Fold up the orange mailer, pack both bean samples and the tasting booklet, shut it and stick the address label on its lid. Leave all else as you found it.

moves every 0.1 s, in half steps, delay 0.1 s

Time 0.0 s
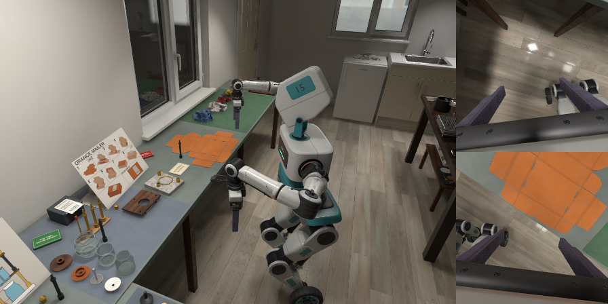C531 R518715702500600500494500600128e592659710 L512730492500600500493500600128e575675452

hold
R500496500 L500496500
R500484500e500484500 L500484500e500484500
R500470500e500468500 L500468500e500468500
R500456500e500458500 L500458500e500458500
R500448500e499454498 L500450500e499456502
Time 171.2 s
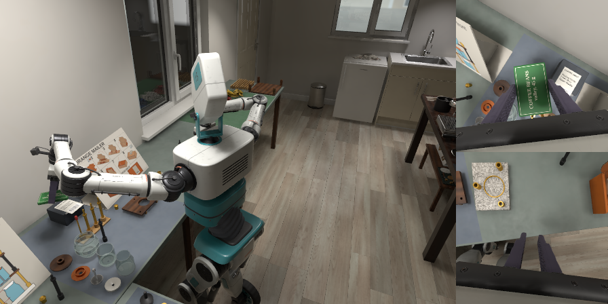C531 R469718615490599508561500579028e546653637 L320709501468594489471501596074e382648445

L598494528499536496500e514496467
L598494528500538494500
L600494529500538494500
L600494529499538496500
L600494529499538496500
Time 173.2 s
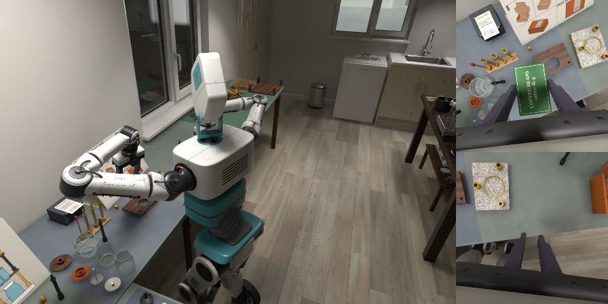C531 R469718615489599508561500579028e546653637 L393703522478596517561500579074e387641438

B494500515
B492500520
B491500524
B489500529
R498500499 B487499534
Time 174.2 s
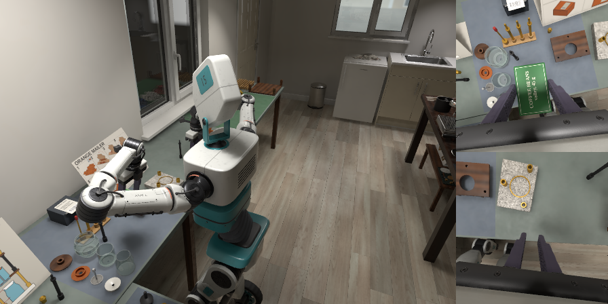C531 R457718600488599506543500590028e527653637 L403703492475596512543500590074e414642409

R500500500 B477499558
B476499562
L501500498 B474498565
B473498568
B472498571
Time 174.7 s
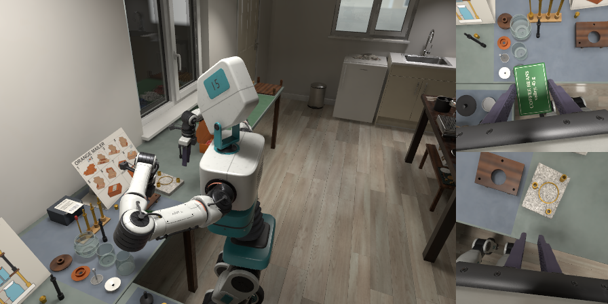C531 R448718580487599503521500598028e508653634 L420703463473596506521500598074e451642385

B471498574
L501498498 B470498576
B470498578
B469498580
B468498581
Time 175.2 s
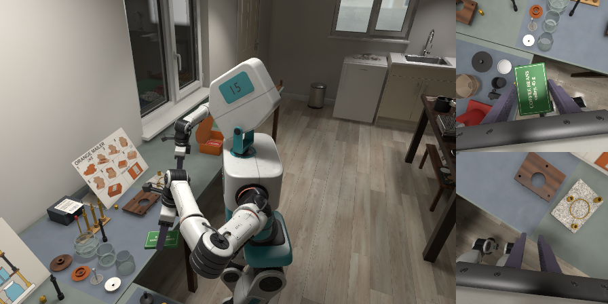C531 R444718555487599499492500600028e486653623 L450703434472596498493500600074e502642368

B467497583
B467497584
R500500500 B467497584
B467498584
B467498585
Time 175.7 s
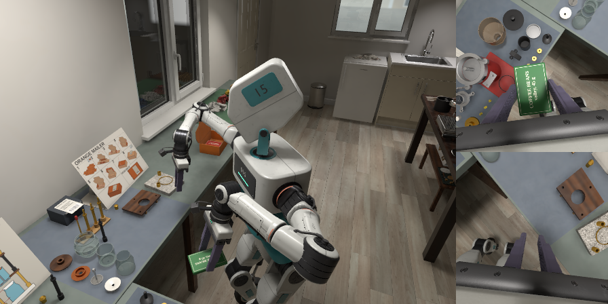C531 R449718523488599495458500591028e463653599 L497703412475596489458500591074e574642369

B467497585
B467497584
B467497583
B468498582
B469498581
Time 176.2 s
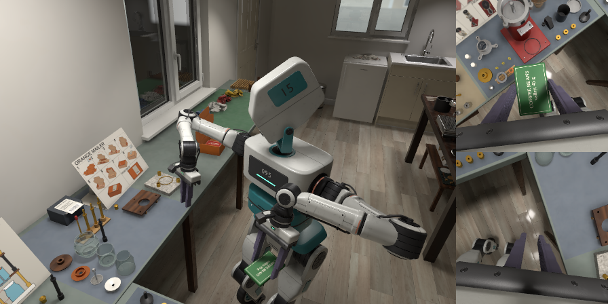C531 R461718499490599491434500575028e453653579 L539703407479596482434500575074e620642386

B469498580
B469498578
B470498575
B472498573
L498500499501498498500 B473498570
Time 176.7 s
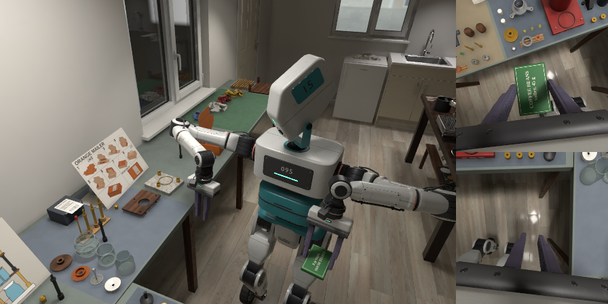C531 R481718480493599489414500551028e449653553 L583703416485596476414500551074e667642420

B474498567
B475498564
B476499561
B477499557
B479499553
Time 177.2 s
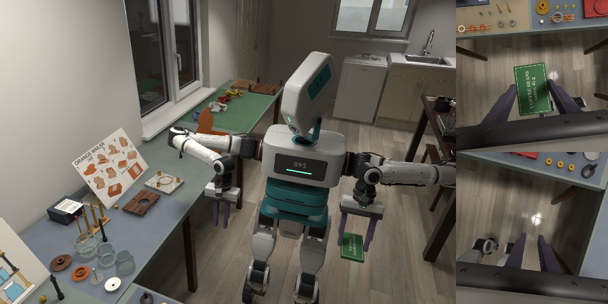C531 R503718467496599487403500526028e453653528 L618703434493596474403500525074e699641464

R498500501 B481499549
L498500499 B482499545
B484499541
B486500537
B488500532
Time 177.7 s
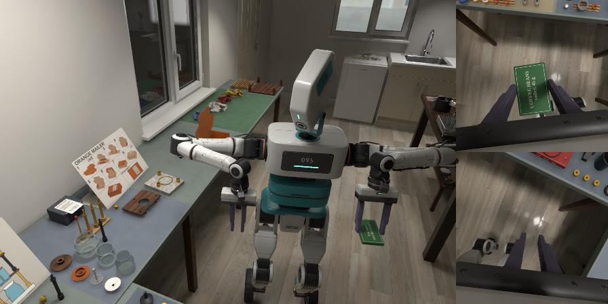C531 R516718464499599487400500509028e457653517 L636703449498596473400500509074e710641488

L498500499500502500500 B489500527
L498500499 B491500523
B493500518
R500500500 B495500513
B497500508
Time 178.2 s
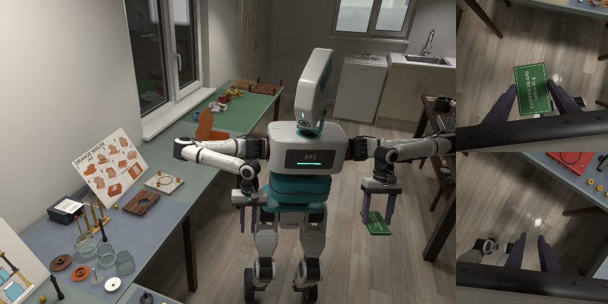C531 R526718462500599487400500499028e461653509 L647703460500596473400500499074e716641508

hold
R498500499 B496500496
B491500489
B484500481
B477500474
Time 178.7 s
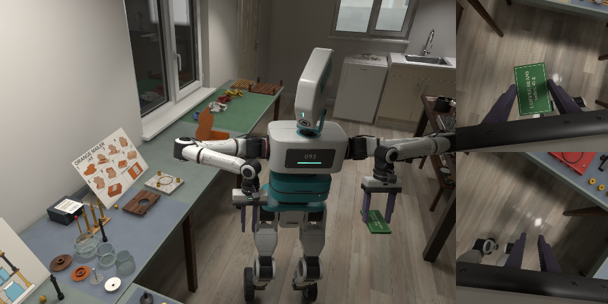C531 R525718466500599487400500500028e460653516 L645703463500596473400500500074e715641508

R499500502 L498498501 B471501466
L498498501 B466502459
R499500502 B460502453
B455502447
B450502441
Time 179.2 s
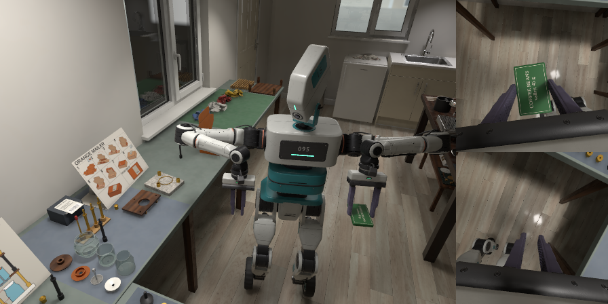C531 R513718496498599487401500515028e457654558 L632703474496596473401500516074e707641508

R499498502 B446503436
L500500500 B442504431
B439504427
R501500502 B436504424
B434505422
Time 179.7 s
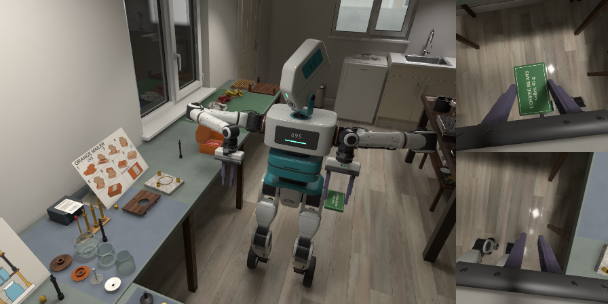C531 R504718544495599488407500538028e463654612 L615703495490596475408500538074e697641510

B432505420
B432505419
B431505418
L500500500 B432506419
B433505420
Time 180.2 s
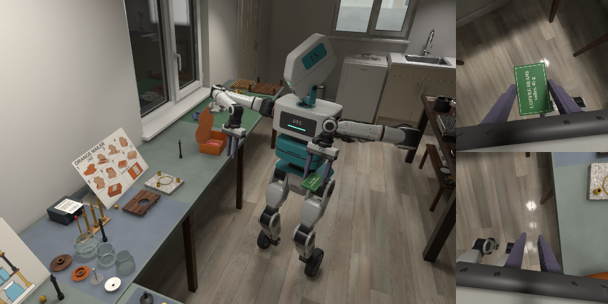C531 R511718608492599490424500564028e492654686 L601703527483596479424500565074e684641517

B434505422
B436504424
B439504427
B442504431
B446503436
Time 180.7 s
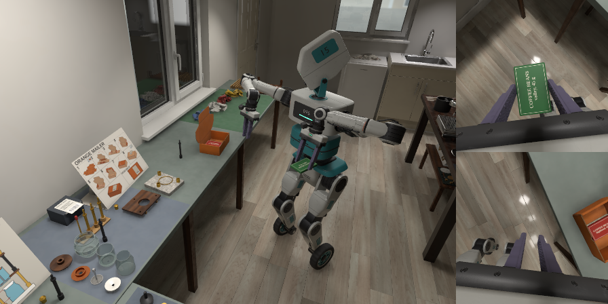C531 R538718670489599493448500586028e551654754 L598703565477596486448500586074e672641529

B451503442
R499500498 B456502447
B461502453
B466501460
L501500498 B472501467
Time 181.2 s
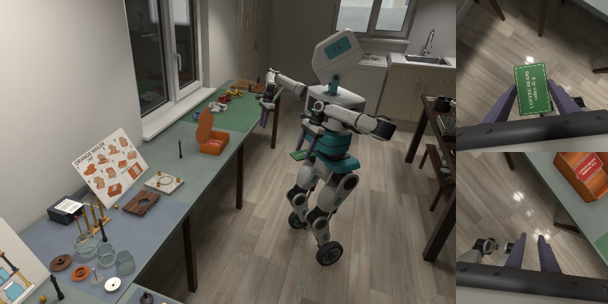C531 R563718700487599495466500594028e586654777 L602703586474596490466500594074e668641536

B478500474
B485500481
B491500489
R497500497 B498500495
L501500498 B506500492
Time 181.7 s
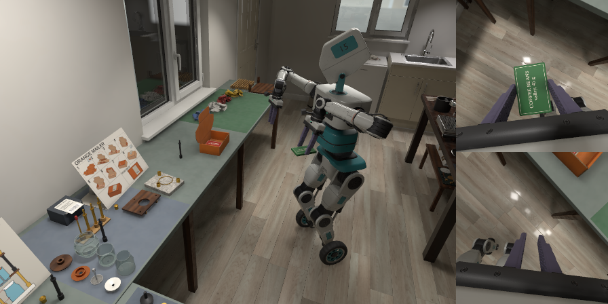C531 R577718713487599496474500597028e607654788 L605703596474596493475500597074e667641540

B515500480
R499502502 B523499466
L495502503 B531498455
B538498445
R498502501 L498500501 B544498437
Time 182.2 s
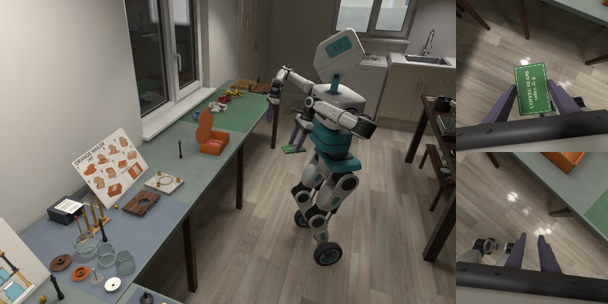C531 R571718723487599498486500599028e610654794 L585703603473596496486500599074e635641541

B548497431
B550497427
R501500502 B551496426
B550496427
B548497431
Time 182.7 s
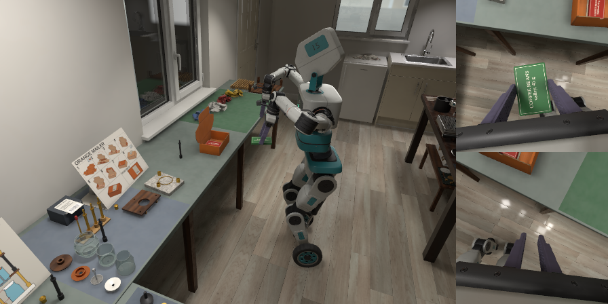C531 R563718745487599501510500599028e617654804 L547703625473596503511500599074e585641551

B544498436
B538498444
R500500500 B532498454
B524499465
R501500498 B516500476
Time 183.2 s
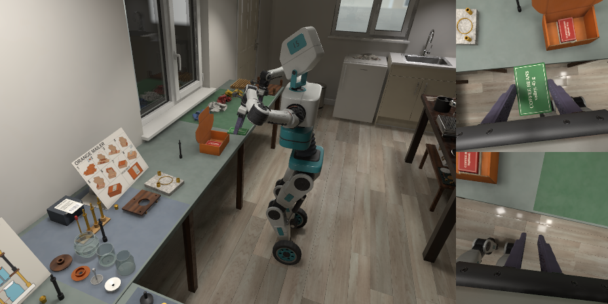C531 R559718767487599504533500594028e626654812 L516703654474596509533500594074e536641573

B507500489
R501498498 L501498496
hold
L501500498
hold
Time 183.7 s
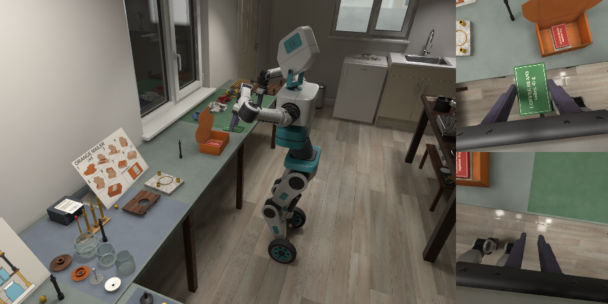C531 R560718771488599505537500593028e628654813 L512703660475596510537500593074e529641578

hold
hold
L484522535500498500500
L469546572
L462554587500498500500
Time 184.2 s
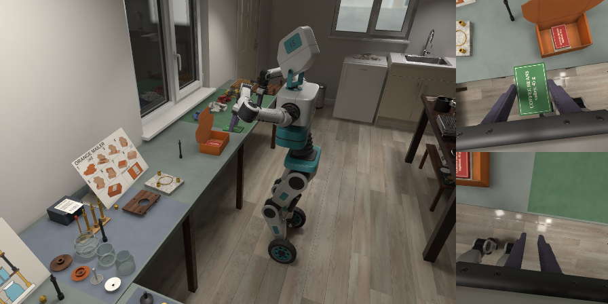C531 R560718771488599505537500593028e627654813 L510704663475596510537500593074e526641581

L463552585502496501500
L463552583502496501500e462504589
L463554585502496501500e467508591
L462554587
L462552587502498501500
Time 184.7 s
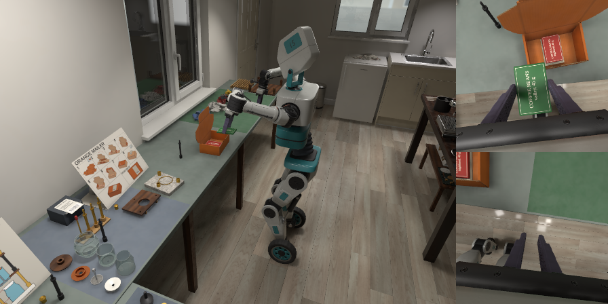C531 R559718771488599505537500593028e627653813 L500720686475597508533501594074e514641607

L461552584502496501500
L461552584
L463554585502498501500
L465550579502496501500
L477530550
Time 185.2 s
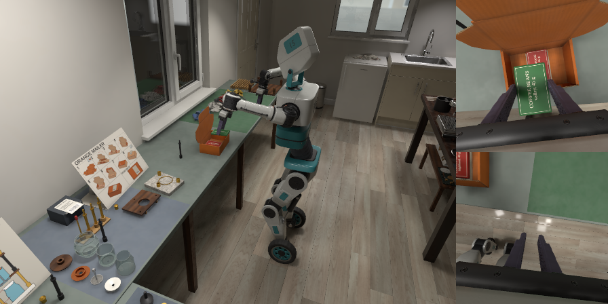C531 R559718771488599505537500593028e627654813 L489734709476597507531501595074e509650632

hold
hold
hold
L481520507501500502500
L463540514502500507500
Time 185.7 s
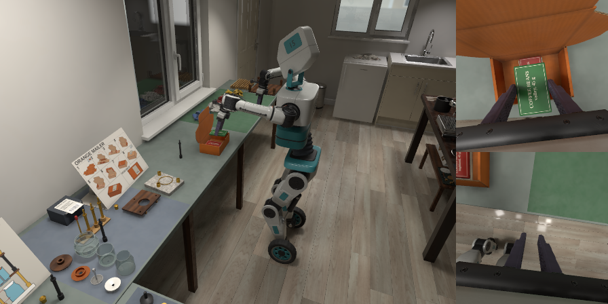C531 R559718771488599505537500593028e628654813 L486738715475597508530500596074e509653638

L461552514502500509500
L470554510502500509500
L482558505504500507500
L493560502504502507500
L499550502e501520511
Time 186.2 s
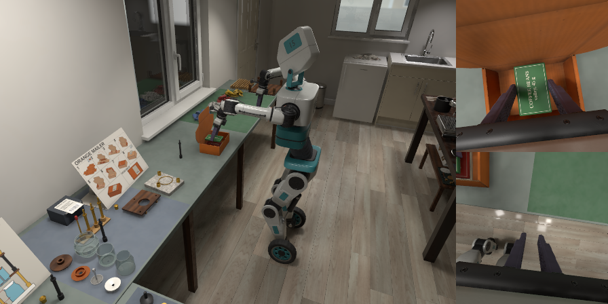C531 R559718771488599505537500593028e628654813 L478752718469595509529500596074e509662642

L502536501
L500516500
L501506498500500500515
L501506498
hold
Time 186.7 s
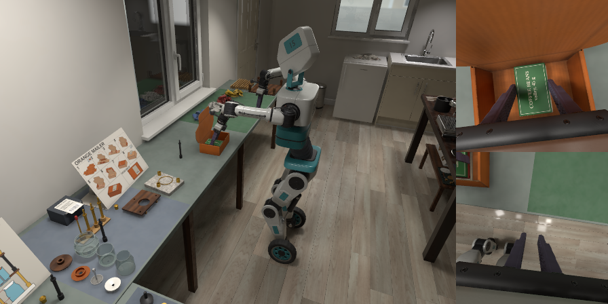C531 R560718771488599505537500593028e628654813 L478760718467594511530500595074e509665643

hold
hold
hold
hold
hold
R475500499494514498500 L507452498
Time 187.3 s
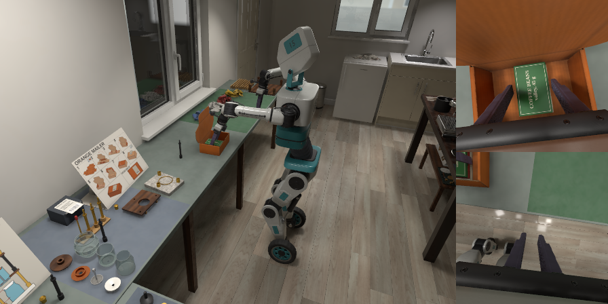C531 R559718771488599505537500593028e628654813 L478760718467594510530500595089e509666643

R451500498491530495500 L514408494501498498500
R441498495489534495500 L513398483501494498500
R441498495487534494500 L508412473501490496500
R442500498487534494500 L499434460503480490500
R440500497488534497500 L492458448504470487500
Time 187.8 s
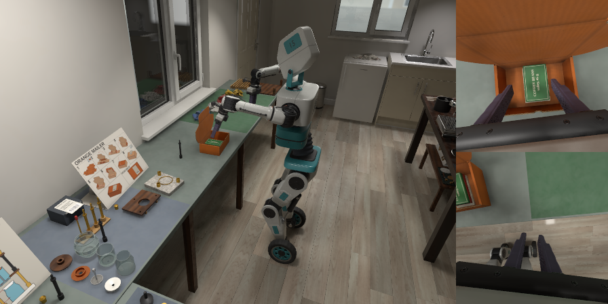C531 R546718770493600498561506579028e616651811 L481739713468594510524498597089e509654636

R441498495490534497500e456490487 L488470440504466487500
R441498495488534497500e454490485 L487472438504464487500
R440498497488534497500e453492482 L487472438506464487500
R440500497489534495500 L487472438506466487500
R440498497488534497500 L485472437504466487500
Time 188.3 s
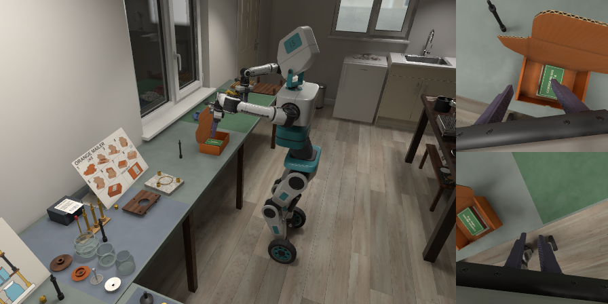C531 R529717769496599489584509554028e602649807 L477730697478597506491491599089e509650622

R440498497488534497500 L485472437504464487500
R440498497488534497500 L486472440504464487500
R439498495488534497500 L486472442506466487500e510490457
R438498497488534497500 L482474447506466487500
R440500497489534495500 L478476454504464487493
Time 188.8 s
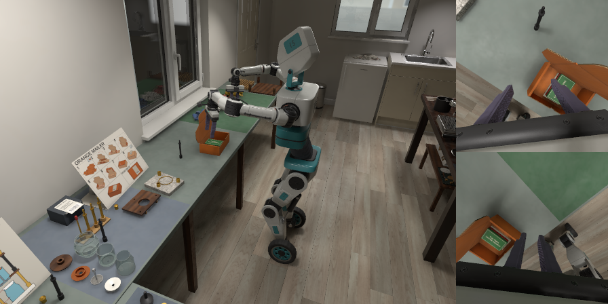C531 R513717768496598479597509523028e590650801 L474722680488599506458489590089e511648608

R440498497489534495500 L475480470504464485500
R438498497490534497500 L471484483506466487480
R438498499490534497500 L468488495506466487500
R438498497488534497500 L466490503506466487482
R438498499488534497500 L463492512504466487500
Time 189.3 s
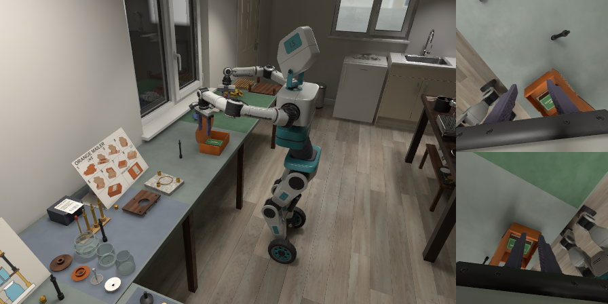C531 R494716767492595469599503486028e574654790 L465717674500599510427493567057e511649608

R438500499488534497503 L461492518503466488487
R440498499490532497500 L460494522505466489500
R442498498491530495500 L460494522505468489487
R461498499494520498500 L458494521505468489500
L456494523505466489500
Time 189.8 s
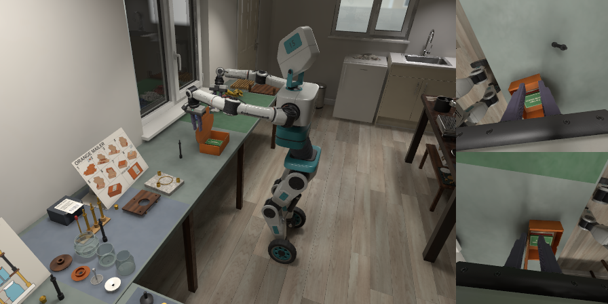C531 R480716765487592463591496460031e561659773 L454715680508598516409501540031e508652624

L472496517504476493500
R499500504500502500500 L490498507
hold
R501500498
hold
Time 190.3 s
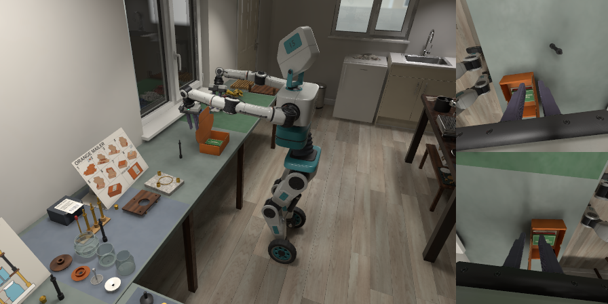C531 R479716766487592463591497459031e561659773 L450715682510598519405504531031e508654631

hold
hold
hold
hold
R492540483 L504542507498498499500
R487578467501500498489 L508584515499496498490
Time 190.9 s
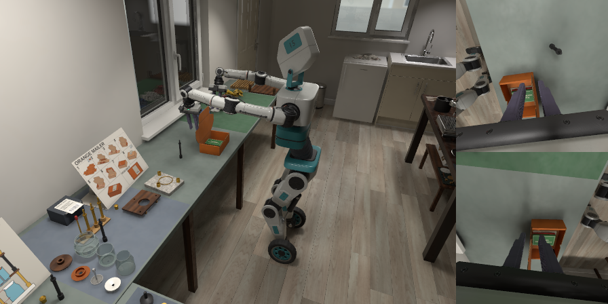C531 R479716766486592463591497458031e561659773 L450715682509598519405503530031e508654631

R485588464 L510594517
R487572471 L506576514
R496540484 L506542508
R499512496 L503514503
R499500502
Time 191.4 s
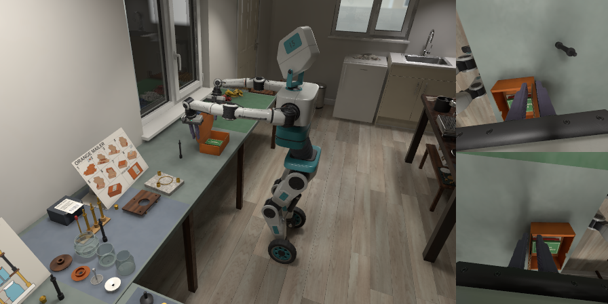C531 R477734759487592463591496459020e559668770 L452734685510598519404505529021e507663630

R498500499500502500480 L500500500500500500480
hold
R500500500500500500500
hold
hold
L500498500
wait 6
R505500497502512501500 L509498498500486500500
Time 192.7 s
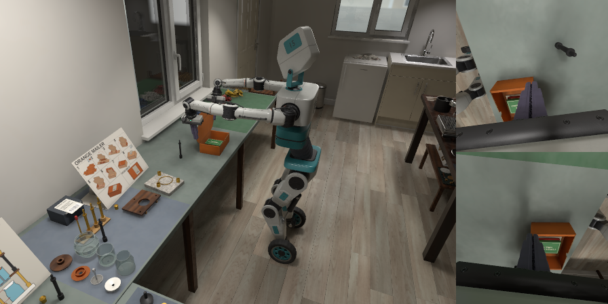C531 R477734758487592463591496458002e559668770 L452734685510598518404504529002e507663630

R512500495502524501500 L516498496499474502500e501476452
R517500492501528502500e545466567 L520498495499470502500
R515500490501530502500e539468551 L520498497499466502500
R514500489502532501500 L520500497500464500500
R514500487502532501500 L519500499500464500500
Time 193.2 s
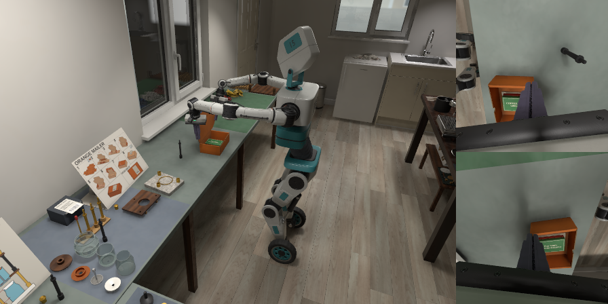C531 R480734757477592469578498437002e570661786 L456734685502598520400502503002e508657618

R514500487499532502500 L518498501500466500500
R512500487501532502500 L518498501500466500500
R510500486499532502500 L518500503500464500500
R510500486499532502500 L517500505502464501500
R508500486501532502500 L517500505502464501500
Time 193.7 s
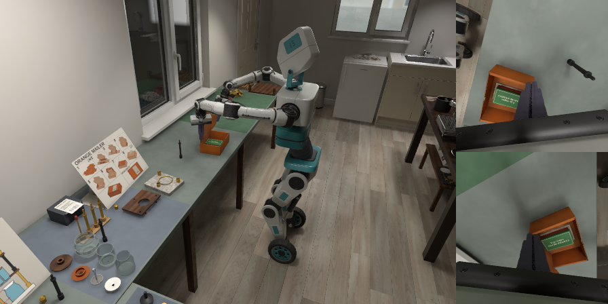C531 R483734754468592477558500418002e574655790 L461734685495598520404500474002e509654613

R508500486499532502500 L517500505502466501500
R508502486501532504500 L519500507501466502500
R509504484502532509500 L521502508504464507500
R509506482503532511500 L521506506505464510500
R511506482503532511500e496476484 L521506508507466510500e505476497
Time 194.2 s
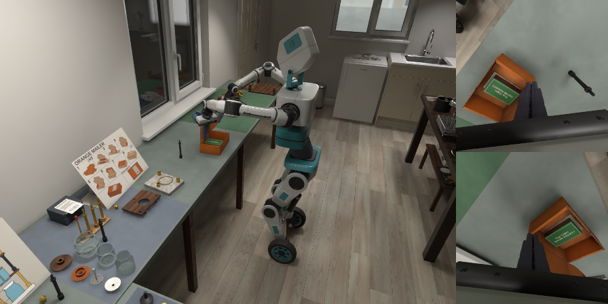C531 R485735750459590489530502405002e576646789 L465735687484597518418497443002e510649610

R509508482501532511500e494494492 L518506509508466509500
R509510484500532513500e490508493 L518506511508466509500
R507508483500532513500e486510490 L518506511508466509500
R505508483499532512500e482508484 L518506511510464509500e498506508
R503508484498532514500e478508477 L515506513512464510500e494516507
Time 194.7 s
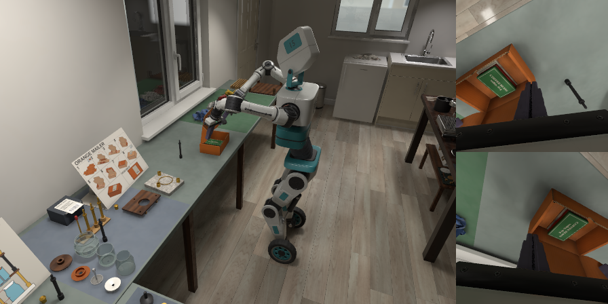C531 R488736745447585504499505400002e574644786 L470736689468593517441494419002e512644612

R503510484498532514500 L513508514512466510500
R501510484499528512500 L513508514512470508500
R501510484499524512500 L513508514510476507500
R503514488501514517500 L512510510511484514500
R506518493506504523500 L512516503510494522500
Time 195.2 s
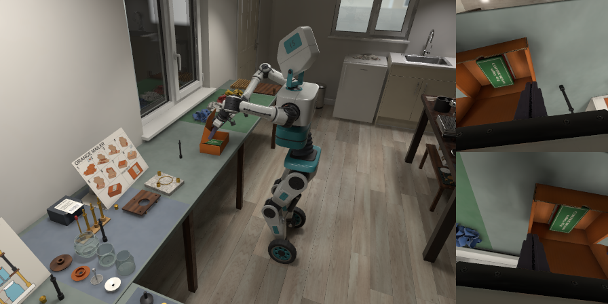C531 R489738740439577518471500404002e568648780 L474738693455588514469499405002e510647616

R510520495509500526500 L511520499509500526500
R509520496511500526500e483534487 L511520499509502526500
R507522496511500526500 L509520498509502526500
R506522500509500526500 L509520498509502526500e492534512
R504516499508500517500 L507516498505502518500
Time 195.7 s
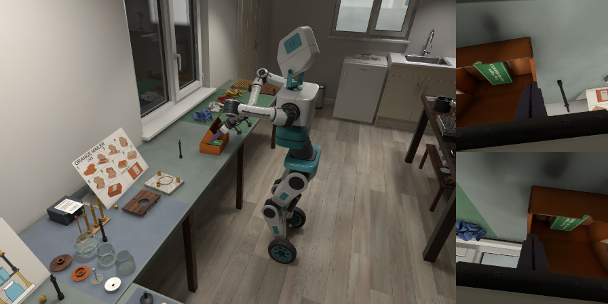C531 R491744739421556525469499405002e564660778 L476744692433571520472500404002e508655618

L504506499502502507500
R500502500502500501500 L502502501
hold
hold
L502500501500502500514
hold
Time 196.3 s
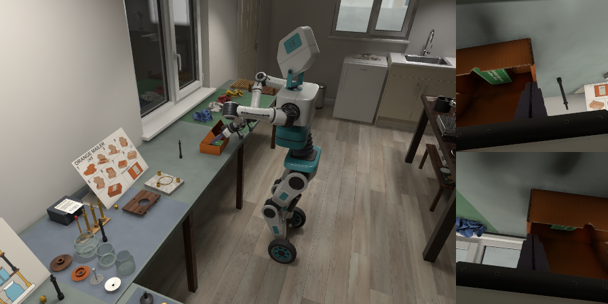C531 R491745739418551526469499405002e563662777 L477745692429567521472500404002e508656619

hold
hold
hold
L520490489
L550478477
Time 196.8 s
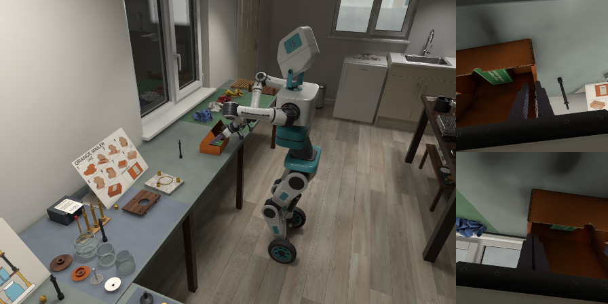C531 R491745739418552525470499405002e563662777 L477745692429567522471500404016e508656619

L547478468e504486478
L518490459e505498460
L486486446497502497500e514508417
L466472432491508495510e529512377
L466454444486514492500e538486392
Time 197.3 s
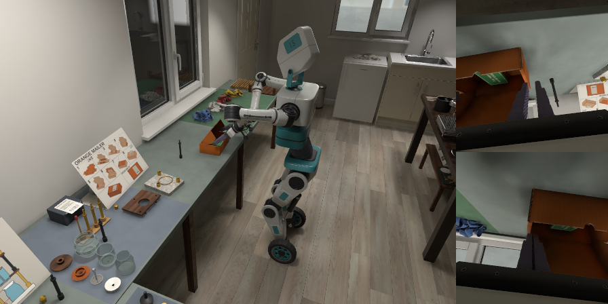C531 R491745739418552525470499405002e563662777 L481738678431569522468498405016e512656599

L479442471482518484520e536462433
L488434492479522479500e530450463
L490430497477522479509
L491428495477522479500
L493428496477522479510
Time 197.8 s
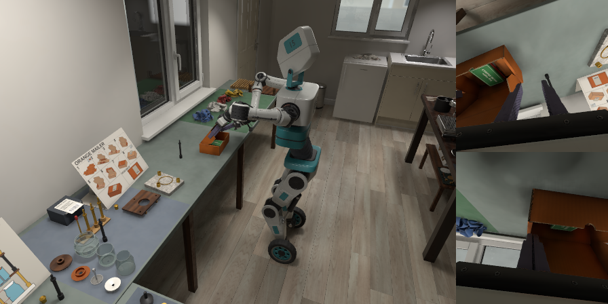C531 R491745739418552526469499405002e563662777 L478722674446582520451489414045e519646589

L492430498479522479500
L494434500479522479507
L496444507479524479500
L499454518480526482500
L498468529483528487500
